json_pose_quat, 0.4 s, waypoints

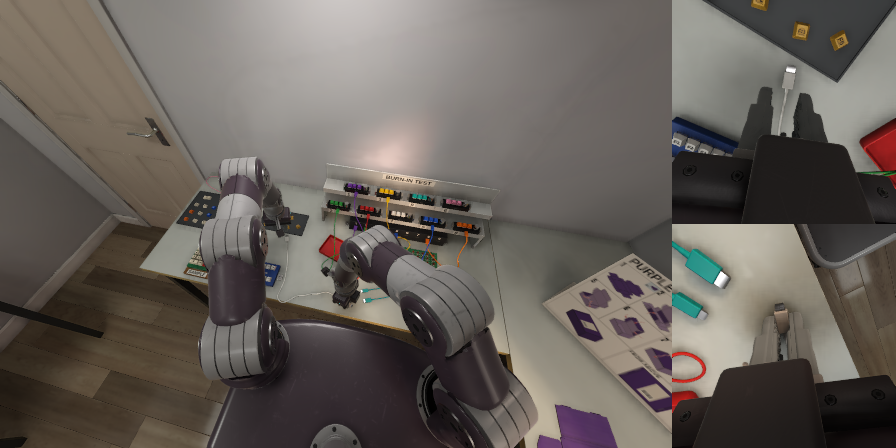R 312 46 13, -3 -7 -100, -95 31 0, 11. L 521 358 89, 14 6 -99, 34 -94 -1, 23. Base. Camera 14 18 908, 57 13 -81, 22 -97 0
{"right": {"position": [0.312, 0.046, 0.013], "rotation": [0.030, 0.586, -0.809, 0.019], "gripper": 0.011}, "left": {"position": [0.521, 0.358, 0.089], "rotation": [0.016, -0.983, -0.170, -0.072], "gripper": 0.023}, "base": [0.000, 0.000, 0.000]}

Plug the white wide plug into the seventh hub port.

{"right": {"position": [0.312, 0.047, 0.012], "rotation": [0.031, 0.587, -0.809, 0.019], "gripper": 0.000}, "left": {"position": [0.521, 0.356, 0.082]}}
